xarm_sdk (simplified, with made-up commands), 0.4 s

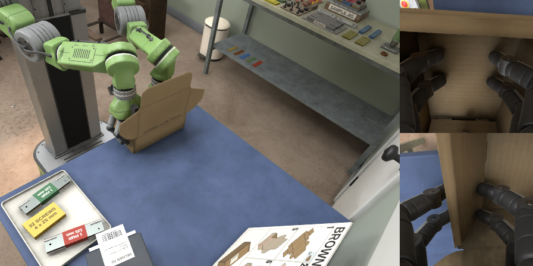R 525 -78 41, 10 0 -99, 4 100 0, 26, tips 18 -23 145, 18 19 144, -18 18 144, -18 -23 145. L 508 51 18, 0 0 -100, 100 -1 0, 51, tips 19 33 146, 18 -34 146, -18 -34 147, -18 35 147. Base. Camera 1033 -434 700, -41 58 -71, 71 69 16
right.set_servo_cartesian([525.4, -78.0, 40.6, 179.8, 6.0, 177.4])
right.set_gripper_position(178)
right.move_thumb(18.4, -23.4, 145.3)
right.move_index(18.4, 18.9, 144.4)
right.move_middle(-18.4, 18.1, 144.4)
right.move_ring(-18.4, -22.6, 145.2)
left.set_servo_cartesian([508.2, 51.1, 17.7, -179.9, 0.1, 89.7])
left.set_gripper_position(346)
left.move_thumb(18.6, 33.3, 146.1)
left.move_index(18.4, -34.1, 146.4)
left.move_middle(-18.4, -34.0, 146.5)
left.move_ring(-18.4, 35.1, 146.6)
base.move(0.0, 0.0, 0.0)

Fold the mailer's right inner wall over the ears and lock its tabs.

right.set_servo_cartesian([525.8, -82.7, 36.3, 180.0, 5.8, 177.6])
right.set_gripper_position(17)
right.move_thumb(18.4, -12.7, 143.1)
right.move_index(18.4, 6.4, 141.5)
right.move_middle(-18.4, 6.5, 141.3)
right.move_ring(-18.4, -8.0, 141.9)
left.set_servo_cartesian([506.5, 51.9, 8.9, -179.3, -0.3, 90.0])
left.set_gripper_position(370)
left.move_thumb(18.6, 34.2, 146.1)
left.move_index(18.4, -37.0, 146.5)
left.move_middle(-18.4, -34.7, 146.5)
left.move_ring(-18.4, 41.0, 148.5)
base.move(0.0, 0.1, 0.0)
